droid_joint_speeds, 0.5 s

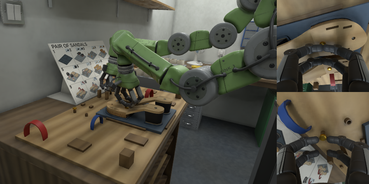R joints -2 29 33 29 159 101 1, 665 -127 33, 12 19 -98, -86 51 -1, 16, tips 18 -15 131, 18 17 131, -18 17 131, -18 -17 131. L joints -17 -10 51 70 138 142 -50, 456 30 60, -6 -21 -98, 96 -27 0, 0, tips 19 6 129, 18 -6 129, -18 -6 130, -18 6 130. Torso joints 777. Base. Camera 155 671 365, 36 -87 -33, -91 -41 7

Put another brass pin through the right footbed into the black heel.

[0.00, 0.01, -0.01, -0.01, 0.00, -0.01, 0.00, 0.93, 0.000, 0.000, 0.000, 0.000, -0.006, -0.001, 0.000, -0.017, 0.000, 0.000, 0.017, 0.000, 0.19, 0.53, -0.33, -0.19, 0.07, -0.20, 0.72, 0.80, 0.000, 0.025, 0.002, 0.000, -0.026, 0.005, 0.000, -0.027, 0.004, 0.000, 0.028, 0.005, 0.000, 0.000, 0.000, 0.000]
